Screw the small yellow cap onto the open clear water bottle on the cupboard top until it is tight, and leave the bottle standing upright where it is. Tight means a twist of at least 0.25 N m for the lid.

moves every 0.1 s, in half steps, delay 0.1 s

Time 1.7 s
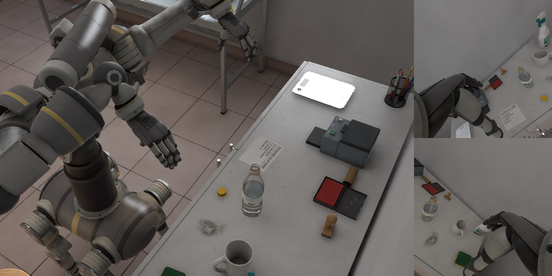C545 R467672411500600500584500446081t513490603i518589604m503590605r489590602l476588586e394652368 L514665497500600500416500554081t513510603i518411604m503411605r489410602l476412586e490664577

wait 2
Li501500500r500509501l500502501
Lm501500500r500536496l502520506
Li502500500m502500500r502554473l505545497
Lr502545457l506552474
Lr502522461l504534460
hold
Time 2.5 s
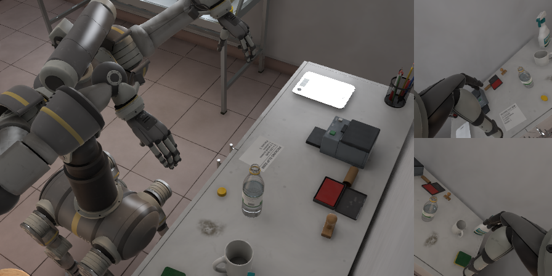C545 R467672411500600500584500446081t513490603i518589604m503590605r489590602l476588586e394652368 L514665497500600500416500554081t513510603i519411604m505411605r491463579l480456584e490664577

Ll500500486
Li500501501r500499496l500500496
R512512498506498497500 L499516492500496500500t500497501i500506501m500504500l500500498
R528530498514494496500 L495544480500490500500t500493501i500510501m500507500
R546550495519492493500 L491568469500484500500t500490501i500511500m500510500
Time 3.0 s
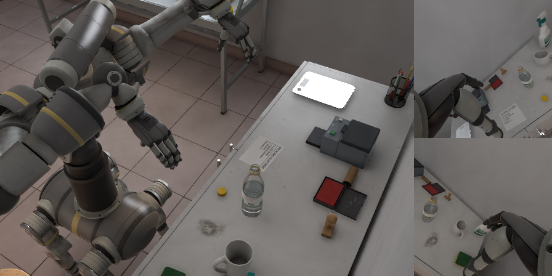C545 R468673411501600502585500447081t513490603i518589604m503590605r489590602l476588586e394653367 L514666497500600500415500553081t513510603i520413605m505411605r491466557l482468551e490664577

R558562494525490490500 L491582463500480500500t500489500m500511500
R562566493527490490500 L490590459500478500500t500489500i500506499m500511500
R562568493527488490500 L488592459500478500500t500495500i500503500m500505500
R564568495529488488500 L488592459500478500500t500495500i500504500m500505500e523504466
R564568495529488488500 L490592459500478500500t500496500i500502500m500501500r500500499
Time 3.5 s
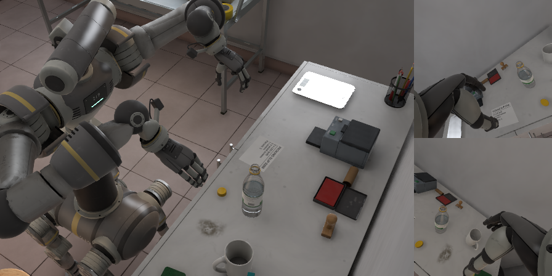C545 R481687410506597522589505454081t513490603i518589604m503590605r489590602l476588586e397667364 L511686488500600500408500538058t513496604i520426605m505426605r491466556l482467550e494667572

R562568495529488490500 L490590459500478500500t500491500i500503500m500503500r500500498l500500498
R564570495527490490500 L488592459500478500500t499500500i501500500m500501500r500500499l501500500
R564570495527490488500e521554507 L490592459500478500500t500496500i500503500m500503500l501500500
R562570495529488488500 L490592459498478500500t500503500i500501500m500501500r500500501l500500501
R560572497529488488500 L488592461498476500500i500501500
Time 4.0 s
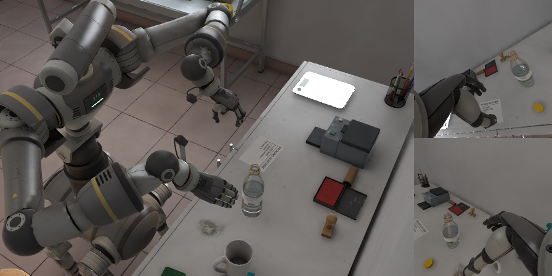C545 R499706410511587547594506466081t513490603i518589604m503590605r489590602l476588586e401683364 L508711477500600500402500519049t513490605i520429605m505429605r491466555l482467550e503671557

R560574497529490490500 L490592461500478500500t500502500i500499500e526534426
R559576500527490490500 L490592461500478500500e519536424
R553576501527490490500 L490590461500478500500e514544425
R543570504525490490500 L489584465500480500500e508548432
R533566507521492491500 L491578469500484500500e504546443
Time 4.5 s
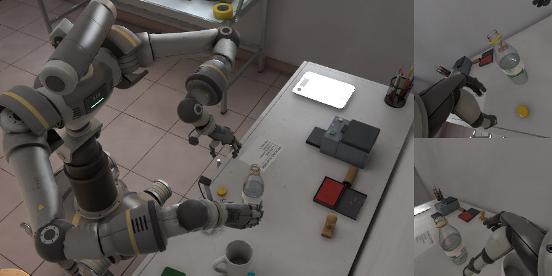C545 R517727410513568572598504479081t513490603i518589604m503590605r489590602l476588586e410702371 L505739464500600500400500495050t513492605i520430605m505430605r492466556l482467550e509682537

R525558508517492492500 L494566473500490500500e500538456
R515548508515494494500 L493554479e499530468
R509534509511496494500 L494540485
R505526505508496497500e508540527 L497528490
R502516502e503534524 L499514494
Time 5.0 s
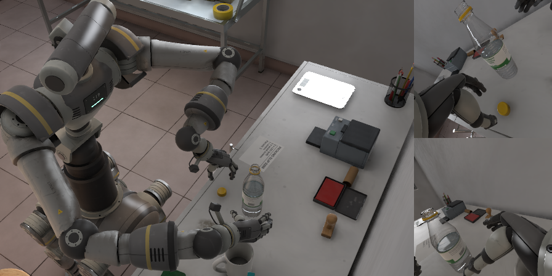C545 R523741412512555583599501485081t513490603i518589604m503590605r489590602l476588586e417716380 L503755458500600500401500487050t513492605i520430605m505430605r492466556l482467550e509692526

R500508502502500500500e500516512 L500506498
hold
hold
L500500500
R500500500
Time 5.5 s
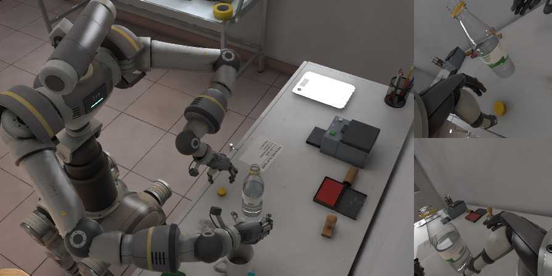C545 R523743413511553584599500487081t513490603i518589604m503590605r489590602l476588586e417721384 L503757457500600500401500487050t513492605i520430605m505430605r492466556l482467550e509693525

hold
hold
L500524500t500498500i500502500m500502500
L502548498t500495500l501500499
L502554498t500499500i500501500m500501500l501500500
L502546500t500496500i500502500m500502500
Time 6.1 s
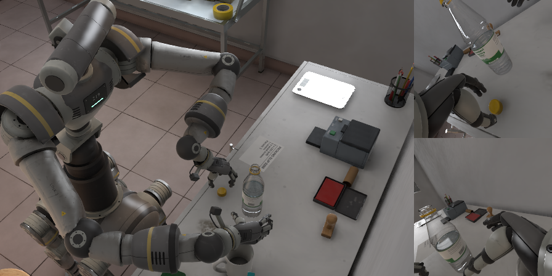C545 R523743413511553584599500487081t513490603i518589604m503590605r489590602l476588586e417721383 L503763457500600500401500487047t513490605i520431605m505431605r492466556l482467550e509696524

L500534500t500490499i500506500m500506499r500500498l500500498
L500524500t500498500i500503500m500503500r501500500l499500500e497508494
L500514500t500497500i500505500m500505500r500500501l500500501e499500496
L500504500t500497500i500505500m500504500r500500501l500500501
Lm500505500
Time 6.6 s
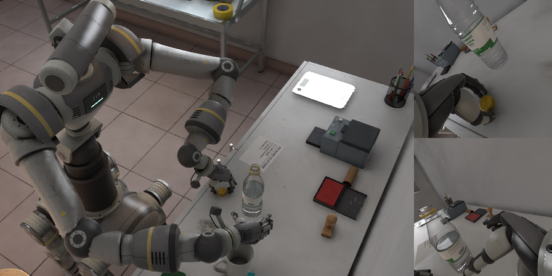C545 R523743413511553584599500487081t513490603i518589604m503590605r489590602l476588586e417720383 L504771457500600500401500487036t513484604i520436605m505436605r492466556l482467550e508700523

Li500505500m500505500
Lt500496500i500505500m500505500
Li500505500m500505500
Lt500501500m501500500
Lt500494499i499504499m500502499r500500499
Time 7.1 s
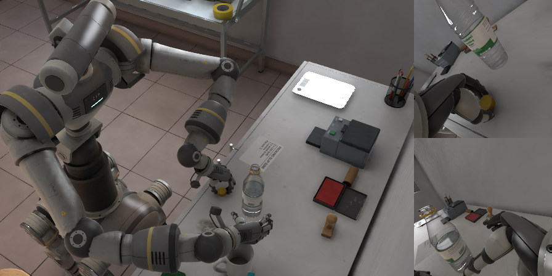C545 R523743413511553584599500487081t513490603i518589604m503590605r489590602l476588586e417721384 L504771457500600500401500487027t513481605i520441606m505442605r492466556l482467550e508700523

Rt500502501i500498501m500498500r500498500l500499501 L500496500t501486497i499506498m500505498r500500497l501500498
Rt500503501m500499500 L502472500t502480495i499508498m499508497
R501500504t500509502i500495501m500497500r500498500 L504444497500498498500t502482495i499508498
R504506530t500501500i500499500m500499500 L507422495500488500500t502482495i499510498m500509497r500500498l501500498e508462499
R508516557m500499500 L509410493500476500500r500500498e506458489
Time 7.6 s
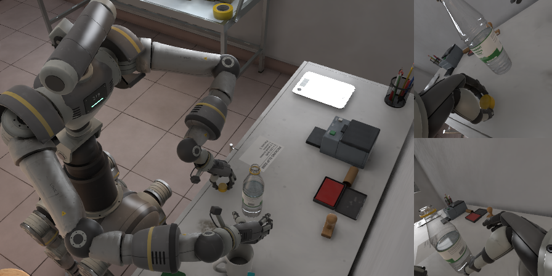C545 R523743413511553584599500487081t513493604i518586605m503588605r490588602l476587586e417721383 L504765456500600500401500487024t513479604i520442605m505442605r492466553l483467548e508697524

R511518573t500496499 L514404488500470500500r500500498l500500498e505444479
R511514577t500501500i500498500m500498500r500499500 L518404485500470500500r500500498l500500498e504420471
R510510571t500504501i500497501m500499500r500497500l500497501 L520406485500468500500e499400468
R509506559498500500500t500509502i500495501m500498500r500493500l500495503 L522408483500468500500r500500498l500500498e493394467
R507502546t500503500m500497500r500498500l500499500 L522406483500470500500e486394470
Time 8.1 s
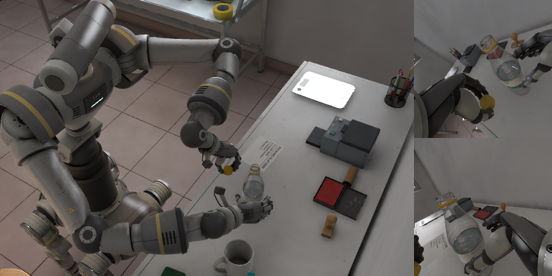C545 R526747433511553584599500487077t513495605i518584605m503586605r490586602l476585587e420723388 L509737453500600500409500458024t513479604i520442606m505442605r492466550l482467545e509678518

R505500532t500503500i500496500m500495500r500497500l500501500 L522406483500470500500e476396471
R502498516t500501499i500497499m500495500r500495500l500499500 L529412478500468502500r500499499l500499499e469402466
Rt500503499i500497499m500495500r500495500l500501500 L536420471500470502500e464414459
Rt500503500i500496500m500495500r500495500l500499501 L547446463500472500500e473456455
Rt500505500i500494500m500495500r500495500l500501500 L553472460500476498500e485494452
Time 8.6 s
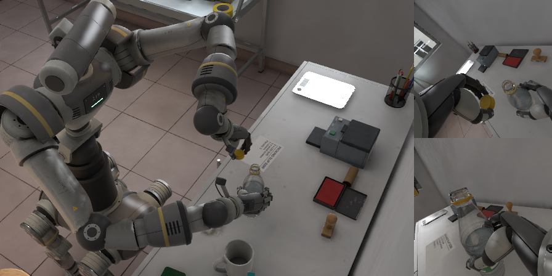C545 R527747438511554584599500487065t513501604i518578605m503580605r490578602l476584588e422723389 L517713446500600499425500434024t513479604i520442606m505442605r492466548l482466544e503652509

Rt500506500i500494500m500495500r500495500l501498501 L547498465502480500500r499499499l500499499e493516452
Rt500501500i500495500m500495500r500495500l501497501 L538510472500484500500e494518460
Rt500499500i500501500m500499500r500495500l500496502 L522518483500488500500e498520474
Rt500508500i500497500m500499500l500495502 L507518495500492498500e500514486
Rt500517500i500494500m500499500l500493503 L502514498
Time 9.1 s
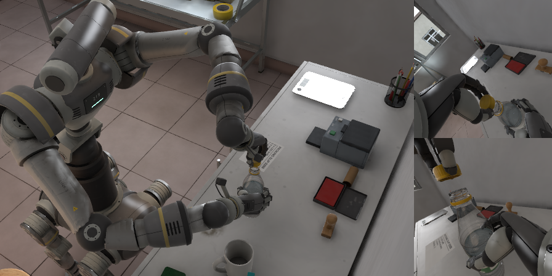C545 R527747438511554584599500487061t513501604i518574605m503575605r490572602l477581589e422723389 L526714439500600500436500423024t513479604i520442606m505442605r491465547l482465543e500653498

Rt501522499i500489500m500496500l500491502 L502504498
Rt500520499
Rt500519499i500488500m500494500r500497500l500495500
Rm500494499
Rr500496500
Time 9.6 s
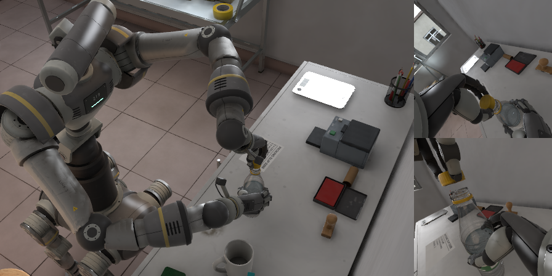C545 R527747438511554584599500487055t513506605i518572605m503574605r490572602l477571592e422723389 L527715439501600500437500422024t513479604i520442606m505442605r491465547l482465543e500655497

hold
hold
hold
L500502500
L500506498
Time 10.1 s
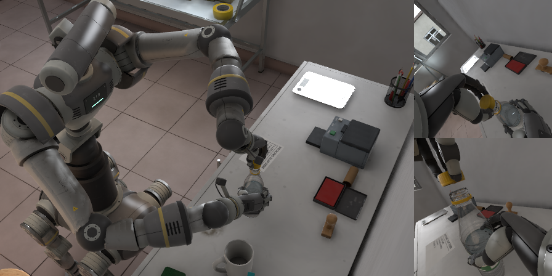C545 R527747438511554584599500487054t513505605i518571606m503573605r490570602l477570592e422723389 L527715439501600500437500422024t513479604i520442606m505442605r491465547l482465543e500655497

L500510498
L500510498
L500510500
L500510500
L500510500
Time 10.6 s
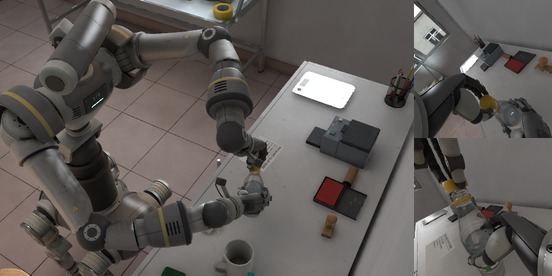C545 R527747438511554584599500487054t513506605i518571606m503573605r489570602l477570592e422723389 L527718439501600500437500422024t513479604i520442606m505442605r491465547l482465543e500656496

L500510500
L500510500
hold
hold
L500502500500530500500
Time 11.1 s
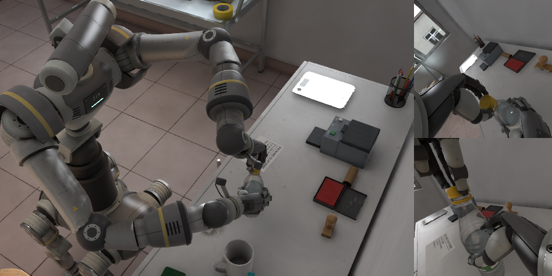C545 R527747438511554584599500487054t513506605i518571606m503573605r489570602l477570592e422723389 L527719439501600500437500422024t513479604i520442606m505443605r491465547l482465543e501657496

Rt501527496i499486499m500494500r500496499 L500502500500562500500t503475491i498514496m499512496r500499500
Rt501530495i499484498m500493500r501495499 L500502502500584500500t503472489i498516495m499513495e512480559
Rt501531494i499483498m500492500l500499500 L500502500500596502500t503471488i498517494m499514495
Rt501531494m501491499l500498500 L500502500500602502500m500514495e514490581
Rr500495500 L500502500500602500500t502472489r500500499
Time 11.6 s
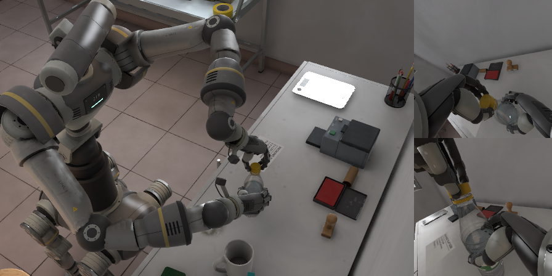C545 R527747438511553584599500487052t513507605i517571606m503572606r490570602l477569592e422723389 L527720438500600500402500479023t514478604i521442605m504443605r491464547l482465543e503654508

L500502500500602500500
L500502500500602500500e508516584
L500504500500598500500
L498504500500594500500
L500504500500586500500e502520542
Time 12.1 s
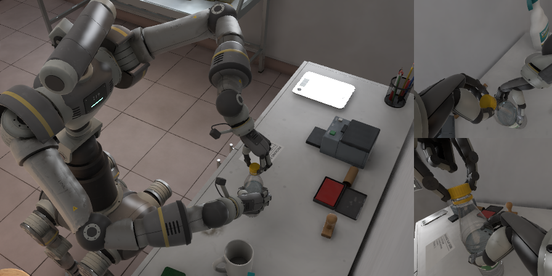C545 R527747439511554584599500487051t513507605i517570606m504572605r490570602l477568592e422723389 L527720439501600500426500567023t514478604i521442605m505443605r491464547l482465543e506656530

L502502500500578502500
L500502498500572502500t501471489
L500502498500572500500e512558510
L500502500500574500500e514580502
R500502500 L502502500500576500500e514588486
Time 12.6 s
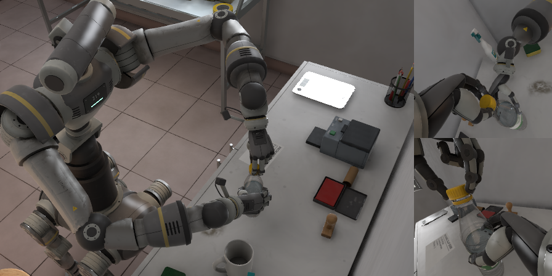C545 R527747438512554584599499487051t512508605i517570606m504572605r490570602l477568592e422723389 L527720438501600500488500599023t513478604i521443605m505443605r491464547l482465543e507665537

L500502500502588500500e511578462
L500504500502598500500
L500504500500604500500
L498502500500604500500
L498504498502604500500e491494396
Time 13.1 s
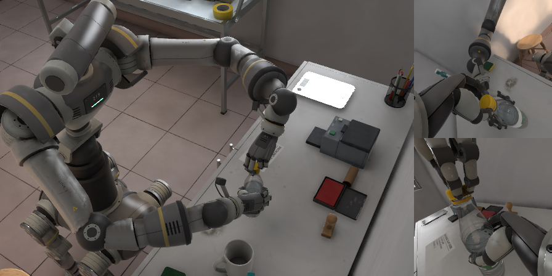C545 R527747439512554584599500487050t513508605i517570606m504572605r490570602l477568592e422723389 L527720439500600499568501573023t513479604i521443605m505443605r491464547l482465543e510682525

L500502498502594498500
L500502498502556498500
L500502502502520500500
hold
hold
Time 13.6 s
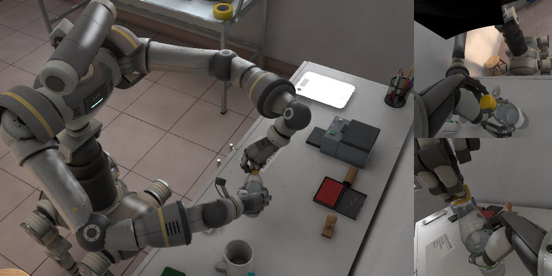C545 R527747439512554584599499487050t512508605i517570606m504572605r490570602l477568592e422723389 L527720439499600499596501527023t513479604i521443605m505444605r491464547l482465543e508682506

Lt501478493i497511497m500510497
L502502500502498498500t500494498i499503499m500503499
Lt500501500i501500500m500499500
L500502500500492498500i501499500
L500502500500474498500m500499500e504494530
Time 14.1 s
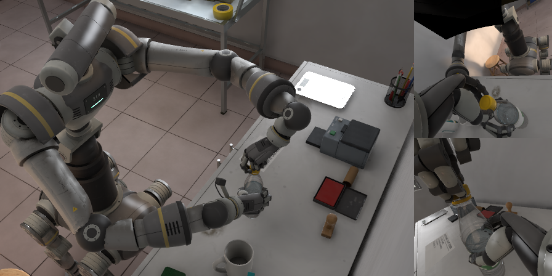C545 R527747438512554584599500487050t512508605i517570606m504572605r490570602l477568592e422723389 L527720438500600500596500529026t513482604i521442605m505443605r491464547l482465543e508681506

L500502502500456500500t500499500i500498500m500499500
L500500502500434500500t501502500i500496500m500496500
Rt503529494m499492499 L502500500500418500500t501506500i500493500m500492500r500501502l500501502
L502500500500414500500t501508499i499492500m500492500r500502505l500501504e506490584
L500498500498412500500t500505500i499495500r500502504l500501503
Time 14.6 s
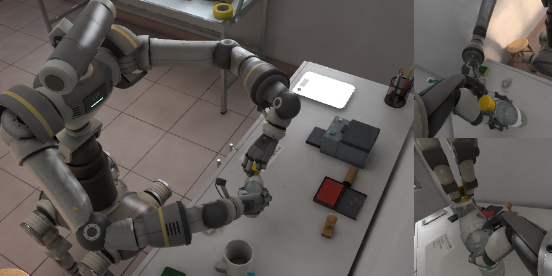C545 R527747438511554584599500487050t513508605i517570606m503572605r490569602l477568592e422723389 L527720438501600500566499575036t513485605i521437605m505437605r492465548l482466543e510682521

L500498500498412502500t500502500i499498500r500501506l501502503
L500498500498414502500t500499500l501501504e493470551
L500500500500416500500m501500500
Rt501529494i500483497r500495499 L500500498500422500500
L500500498498446502500r500500501
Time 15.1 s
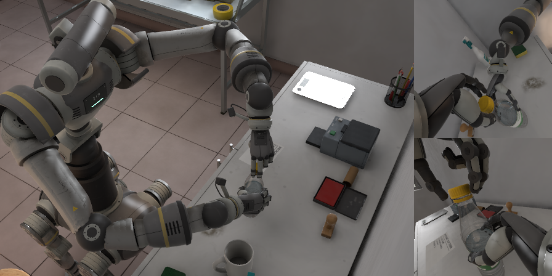C545 R527747438511554584599500487050t514508605i517570606m503572605r490569602l477568592e422723389 L527720439501600500492500600043t513488604i520433605m505433605r492466555l482467549e509674537

L500500500498476502500l500500501
hold
L502500500500500500500
Rt499529494 Li500501500m500501500
Lt500498500
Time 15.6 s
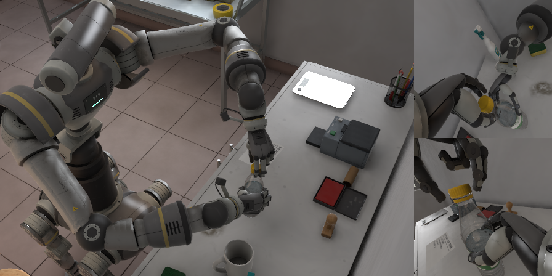C545 R527747438511554584599500487050t514508605i517570605m503571605r489568602l477568592e422723389 L527720439500600499475501597042t513488604i520433605m506433605r492466555l482467550e508672539

L504500499t500491499i499505500m500505499r500500499l500500499
Lt500498500i500502500m500502500r500499500l501500500
Lt500497500i500504500m500505500r500499500
Lt500497500i500505500m500504500r500500501
Lt500497500m500505500
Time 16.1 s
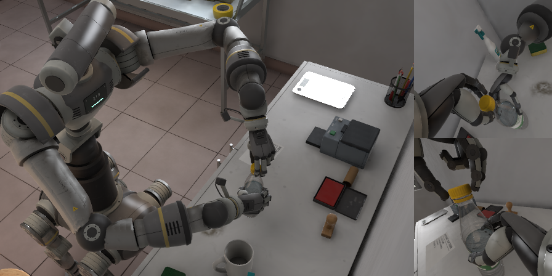C545 R527747438511554584599500487049t514508605i517570605m503571605r489568602l477568592e422723389 L527720438500600499475501597034t513484604i520437605m506438605r492466555l483467550e508672538

Lt500497500i500505500m500505500
Lt500500501i500505500m500505500
Lt500493499i499504499m500503499r500500499
Rt499529494m501493499r501495500 Lt502479494i499509498m499508497r500500497l500500498
Lt504466486i498514495m499513494
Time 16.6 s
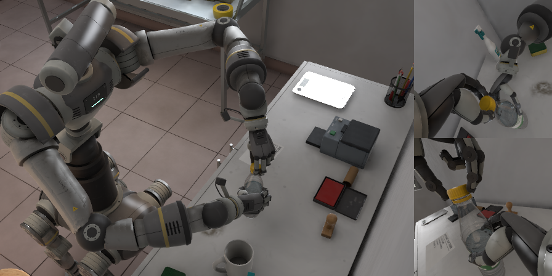C545 R527747438511554584599500487049t513508605i517570605m503571605r489569602l477568592e422723389 L527720438500600499475501597027t513483605i520443605m506442605r492466556l483467550e508672538

Lt504466486i498515495m499514494
L500500500500518500500t502471489r500500498l501500498
L502500500500544500500t501477492i498513496m500513495r500500498
L502500500500558500500r500500498l501500498
L502500500500562500500r500500498l500500498e505518477
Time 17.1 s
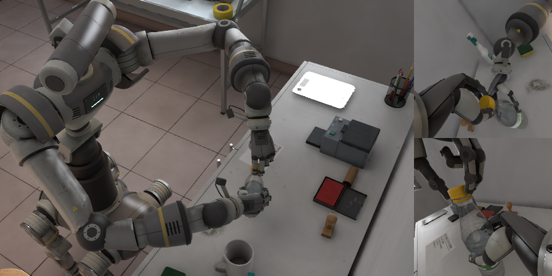C545 R527747438511554584599500487049t513509605i517570605m503571605r490569602l477568592e422723389 L527720438500600500490500600024t514479604i520443605m505442605r492466552l483467547e509674538

L500500500500558498500m500512496r500500498l500500498
L500500498500552498500t501476491r500500498l500500498
L500500500500546500500t500476492r500500498
L500500500500544500500r500499498l500499499
L500500500500546500500t499472489i498515495m500514494
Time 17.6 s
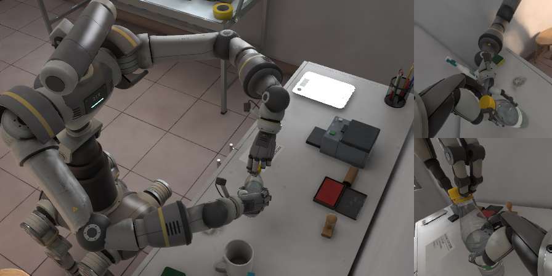C545 R527747438511554584599500487049t513509605i517570605m503571605r490569602l477568592e422723389 L527720438500600499540501592024t515479604i520443605m505443605r492467549l483467544e510679531

L500500500500546500500t500469487i498517495m500515494l500499499
Rt498529494i500484498 L500500500500532498500t499467485i498518494m500515493r499499499e500496470
Ll500499499
Lt496467486
Lr500499499
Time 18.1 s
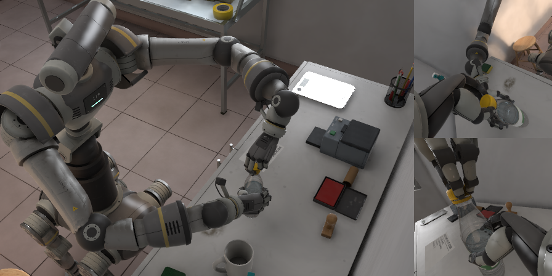C545 R527747438512554584599500486049t513508605i518570605m503571605r490569602l477568592e422723389 L527720438500600499566501575023t518479604i520442605m505444605r491465548l482466543e510680523

L500500500502502500500
L500500500502510500500t495467486
L500500500500522500500
L500500500500530500500t494468486r500499500
L500500500500530500500
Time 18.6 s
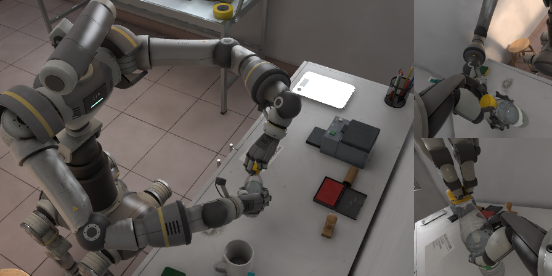C545 R527747438512554584599500486049t513508605i518570605m504571605r490569602l477568592e422723389 L527720438500600499573500568023t518478604i520442605m505444605r492464547l482465543e510680521

L500500500500522500500t493468486m500514494
hold
L498500502502492500500t491468485
L500500502502476500500
L500500502500468500500
